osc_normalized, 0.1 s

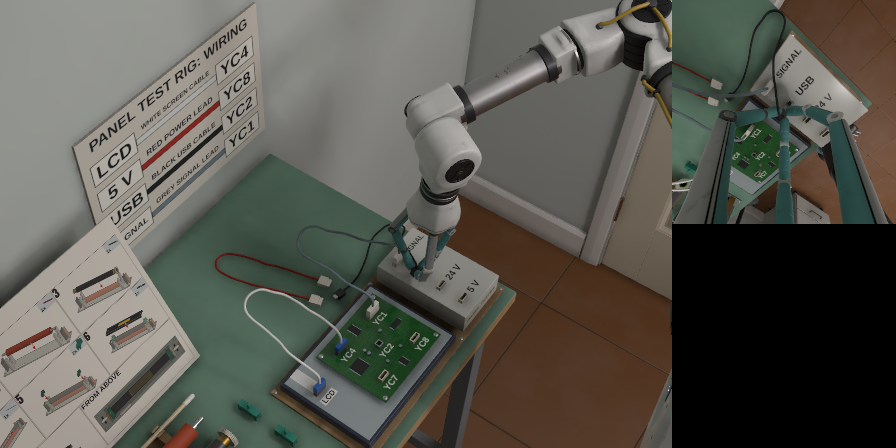R 480 -226 85, 9 1 -100, -100 -1 -9, 8, tips 0 -10 200, 8 5 200, -9 6 200. Base. Camera 142 731 1437, 29 -56 -78, -89 -46 0

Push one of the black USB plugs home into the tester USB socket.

[0.002, -0.002, 0.004, -0.008, 0.029, -0.045, 1.00, 0.000, 0.009, -0.004, 0.000, 0.000, 0.000, 0.006, -0.011, -0.004, 0.000, 0.000, 0.000]
